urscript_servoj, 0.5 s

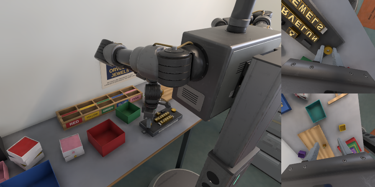R joints 111 69 -119 122 -78 1 -124, 396 -448 192, 0 0 -100, -100 8 0, 60. L joints 82 10 -129 140 -67 -35 74, 260 169 47, 0 0 -100, -64 77 0, 26. Torso joints 794. Base. Camera -267 629 703, 67 -49 -55, -57 -82 4
servoj([1.9420, 1.2024, -2.0767, 2.1273, -1.3667, 0.0258, -2.1667]) # right
rq_move(115) # right
servoj([1.4383, 0.1790, -2.2565, 2.4413, -1.1695, -0.6177, 1.2967]) # left
rq_move(194) # left
set_torso([0.794])
set_base([0.000, 0.000, 0.0000])

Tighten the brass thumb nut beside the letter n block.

servoj([1.9427, 1.2024, -2.0765, 2.1251, -1.3674, 0.0274, -2.1688]) # right
servoj([1.4045, 0.2072, -2.1953, 2.4379, -1.2377, -0.5983, 0.0714]) # left
rq_move(208) # left
set_base([0.000, 0.000, -0.0002])
